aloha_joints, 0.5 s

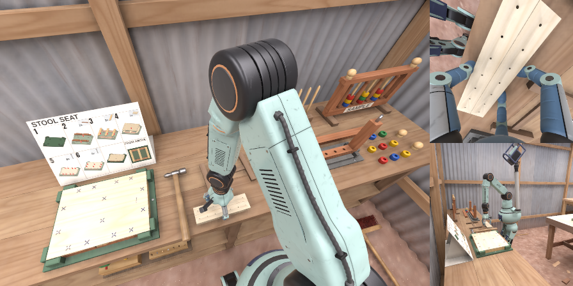R joints -14 39 133 -32 3 47, 316 86 801, 0 -1 -100, 100 0 0, 68, tips 0 -56 146, 30 18 145, -30 18 145. Torso joints 308. Base. Head -16 51. Camera 43 189 1555, 61 -18 -78, -28 -96 0
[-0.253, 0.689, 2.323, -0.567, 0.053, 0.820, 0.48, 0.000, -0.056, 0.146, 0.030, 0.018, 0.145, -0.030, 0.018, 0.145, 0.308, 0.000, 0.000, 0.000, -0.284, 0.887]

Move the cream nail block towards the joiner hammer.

[-0.252, 0.702, 2.317, -0.662, 0.046, 0.914, 0.37, 0.000, -0.031, 0.143, 0.028, 0.002, 0.142, -0.027, 0.002, 0.142, 0.308, 0.000, 0.000, 0.000, -0.283, 0.887]
